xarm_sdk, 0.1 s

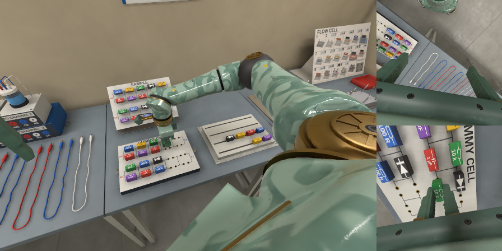R 455 -278 70, 0 0 -100, 90 -43 0, 16. L 340 77 414, 0 0 -100, 0 100 0, 110. Base. Head -44 46. Camera 94 -56 596, 50 -48 -72, -69 -72 0
right.set_servo_cartesian([454.8, -278.3, 69.8, -179.9, 0.1, 64.5])
right.set_gripper_position(122)
left.set_servo_cartesian([340.2, 76.5, 414.4, 180.0, 0.0, -180.0])
left.set_gripper_position(850)
base.move(0.0, 0.0, 0.0)
head.move(-43.8, 46.0)

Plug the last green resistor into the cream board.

right.set_servo_cartesian([454.2, -279.0, 69.3, -179.7, 3.7, 65.0])
right.set_gripper_position(0)
left.set_servo_cartesian([340.1, 76.5, 414.4, 180.0, 0.0, -180.0])
head.move(-43.6, 46.0)
